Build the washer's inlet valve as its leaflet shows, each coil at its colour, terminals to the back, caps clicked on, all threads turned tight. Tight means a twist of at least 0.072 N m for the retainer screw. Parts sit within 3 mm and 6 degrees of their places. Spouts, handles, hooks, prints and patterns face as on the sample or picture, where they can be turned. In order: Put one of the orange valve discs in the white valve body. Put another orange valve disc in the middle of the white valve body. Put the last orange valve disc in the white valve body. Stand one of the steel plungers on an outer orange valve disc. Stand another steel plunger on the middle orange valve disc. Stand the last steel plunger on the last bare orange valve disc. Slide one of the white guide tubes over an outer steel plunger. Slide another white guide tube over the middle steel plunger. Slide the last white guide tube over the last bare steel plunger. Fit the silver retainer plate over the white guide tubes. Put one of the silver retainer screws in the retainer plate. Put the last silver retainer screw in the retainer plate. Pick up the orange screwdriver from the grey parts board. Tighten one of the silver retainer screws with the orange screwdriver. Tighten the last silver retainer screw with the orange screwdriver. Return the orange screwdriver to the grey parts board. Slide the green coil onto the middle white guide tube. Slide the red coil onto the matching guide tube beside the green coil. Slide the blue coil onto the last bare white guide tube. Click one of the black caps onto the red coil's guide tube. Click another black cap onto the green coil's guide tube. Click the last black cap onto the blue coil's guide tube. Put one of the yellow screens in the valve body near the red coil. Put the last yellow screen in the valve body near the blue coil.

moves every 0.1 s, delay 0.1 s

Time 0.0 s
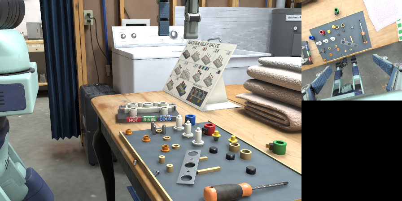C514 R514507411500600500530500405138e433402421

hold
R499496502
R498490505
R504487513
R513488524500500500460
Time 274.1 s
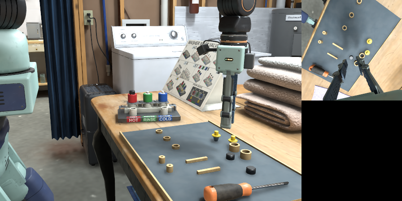C514 R551564432498600500540500592036e487446395

R503527497
R501516500
R500507500
hold
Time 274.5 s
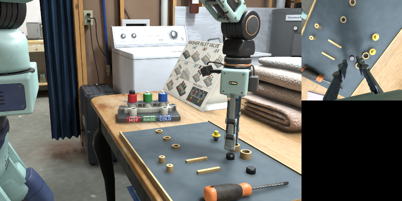C514 R551572431499600500540500592036e490451396

R500501500
hold
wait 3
R500503501
R500508501
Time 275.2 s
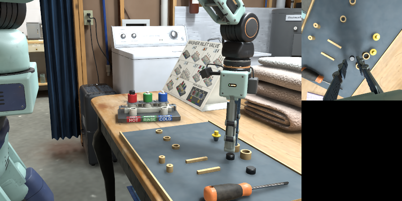C514 R551573431499600500540500592036e490451396

R501512501
R501514500501500500500
R500512500
R500508500
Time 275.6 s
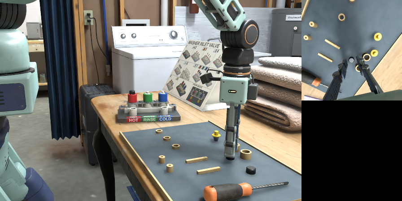C514 R552578431499600501540500592036e491454396

R500503500
hold
R500500500500500500478
hold
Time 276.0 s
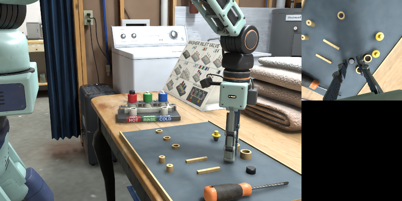C514 R551579431499600501540499592036e492455396

hold
hold
hold
hold
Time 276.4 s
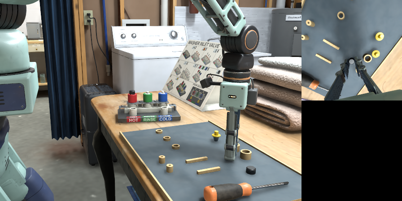C514 R552579431499600501540499592021e492455396

R500498500500500500492
R500492500
R499484500
R498470503
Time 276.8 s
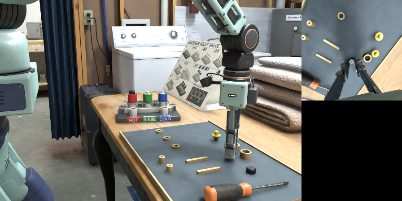C514 R551576431499600501540499592021e491453395

R496459507
R493456513
R489458519
R486464525
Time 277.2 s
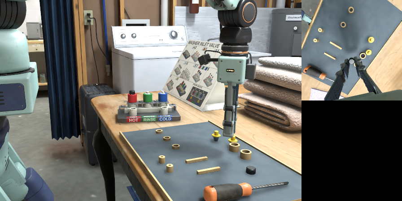C514 R549560435500600501540499592021e484441397

R483472530
R481479536
R478484541
R476490545500500500500
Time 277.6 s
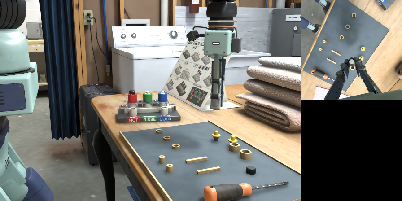C514 R541548449499600501540499592021e480433404

R476495545
R475499545
R475500546
R475500547
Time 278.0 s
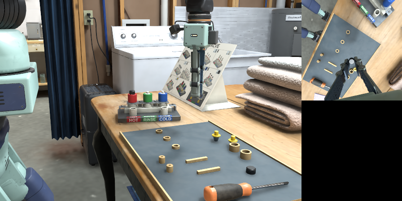C514 R530546469499600500540500592021e479429415

R475500546
R475500545
R475500546e502502524
R475500546
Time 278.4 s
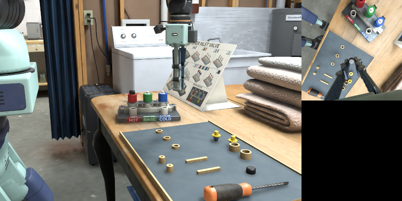C514 R519546489499600500540500592021e480429427

R475501546
R475501545
R475502546
R476504545
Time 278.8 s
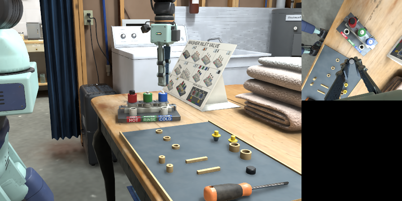C514 R507546509499600500540500592021e480431440

R477507544
R479512538
R484516529
R491515516
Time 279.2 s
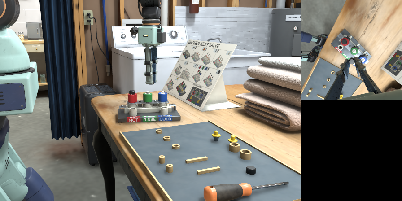C514 R497550526499600500540501592021e479437454

R497511506
R500506501
R500503499501500500500
hold
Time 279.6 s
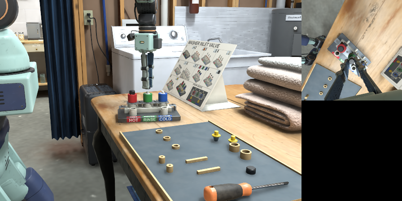C514 R496555529499600500540500592021e480439455

R500500500
hold
hold
hold
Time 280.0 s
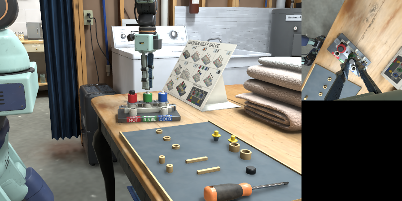C514 R496555529499600501540500592021e480439455

hold
R501503500499500500500
R501505500
R501505501
R501503500
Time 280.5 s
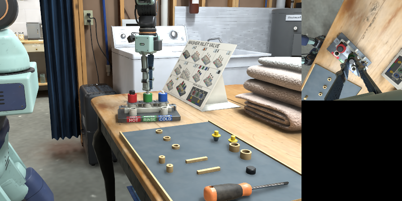C514 R496556529499600500540500592021e480440456

R500502500
R500503500
R500503500
R500503500
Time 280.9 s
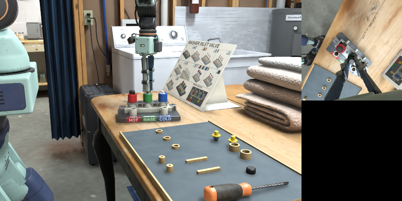C514 R496557529499600500540500592021e481440456

R500505500
R500507500
R501505500
R501506500
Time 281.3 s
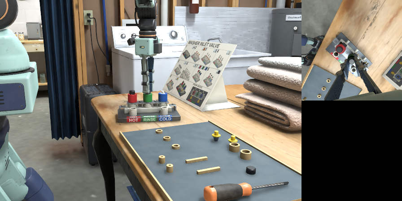C514 R496559529499600500540500592021e481441457

R501508500
R501510500
R501511500
R501512500
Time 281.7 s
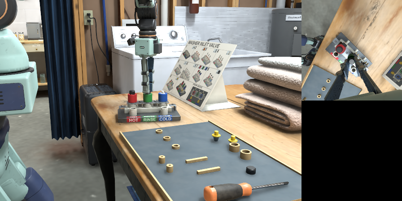C514 R496559529499600500540500592021e481441457

hold
hold
hold
hold
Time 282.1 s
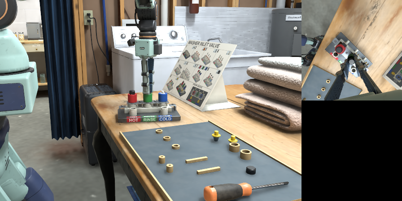C514 R496560529499600500540500592021e481442457

hold
R500504500
R500501499499500500510
R500500499
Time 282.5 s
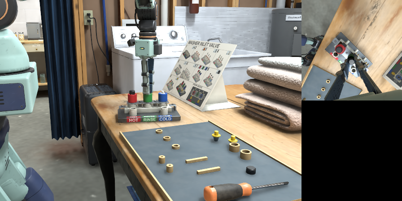C514 R496560529499600500540501592027e481441457

hold
hold
hold
R500496501
R500492501
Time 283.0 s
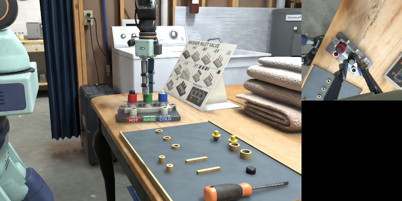C514 R496559529499600499540501592031e481441457

R500490500
R500491500
R500495500
hold
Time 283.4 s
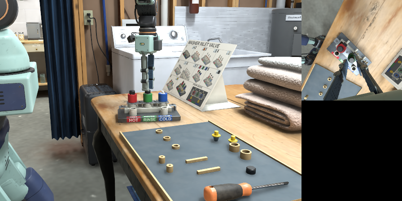C514 R496556529499600500540501592031e480439456

R500500500
R500500500500500500478
hold
hold
hold
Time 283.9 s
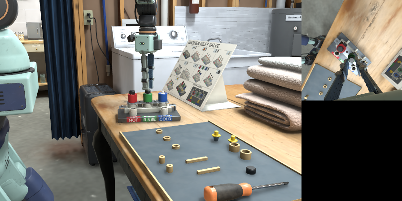C514 R496555529499600500540501592013e480439456

hold
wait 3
R500501500
R500503500
R499503501
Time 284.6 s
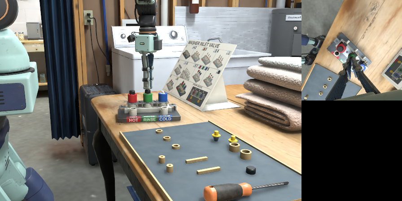C514 R496556529499600499540501592007e480440456

R499502501
R500502500
hold
R500504500
R500505500
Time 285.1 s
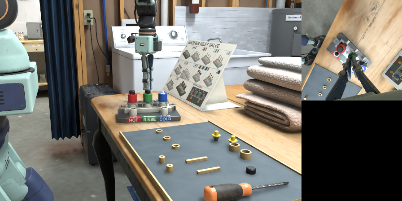C514 R496557529499600500540501592007e480440457

R500508500
R500510500
R500512500
R500515500
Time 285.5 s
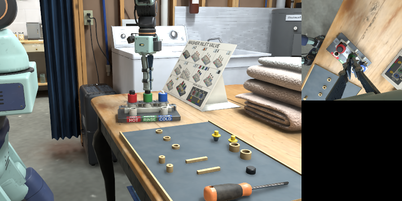C514 R496557530500600500540500592007e480440457

R500517500500500501500
R501518500500500501497
R501519500
R501520500
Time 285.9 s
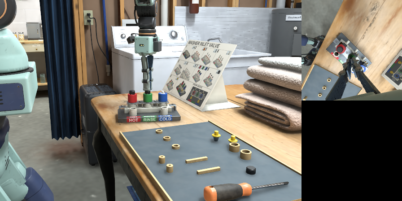C514 R496557529499600500540500592003e481441457

R502502502
hold
R501502502500500499508
hold
